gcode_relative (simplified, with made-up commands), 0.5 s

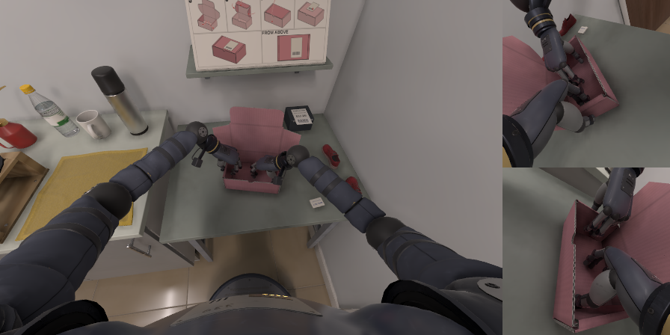R 535 -75 16, 0 1 -100, 56 83 1, 65, tips 13 5 124, 23 85 125, 6 85 125, -10 41 65, -21 39 58. L 564 62 41, 5 7 -100, 11 99 7, 14, tips 15 -30 124, 23 -58 124, 6 -60 124, -10 -42 51, -22 -42 51. Base. Head -3 54. Camera 112 -5 672, 59 -3 -80, -5 -100 0

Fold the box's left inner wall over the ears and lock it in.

T1 G91 G1 X0.0 Y0.0 Z0.0 A0.0 B0.0 C0.0 S61.7
T2 G91 G1 X0.1 Y0.0 Z-0.5 A0.0 B0.0 C0.0 S1.8
T2 M100 (thumb) -0.4 0.9 0.2
T2 M100 (index) 0.6 -1.5 1.0
T2 M100 (middle) 0.0 -1.1 -0.1
T2 M100 (ring) 0.8 0.8 2.1
T2 M100 (little) 0.3 1.0 1.8
